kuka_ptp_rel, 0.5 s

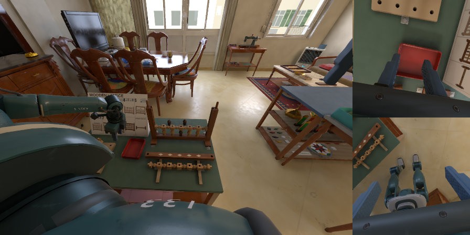R joints 152 27 -121 89 -38 97 -131, 393 -138 590, 0 0 -100, 0 -100 0, 110. L joints 54 94 -78 109 -106 76 -45, 296 525 182, -10 21 -97, 91 43 -1, 38. Torso joints 485. Base. Head 31 41. Camera 102 44 662, 65 39 -65, 52 -86 0

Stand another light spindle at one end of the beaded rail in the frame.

R: PTP_REL {A1 -0.01, A2 -0.07, A3 0.02, A4 -0.16, A5 0.03, A6 0.10, A7 -0.05}
L: PTP_REL {A1 -3.98, A2 9.56, A3 -10.84, A4 -2.57, A5 -5.70, A6 -13.70, A7 -6.21}
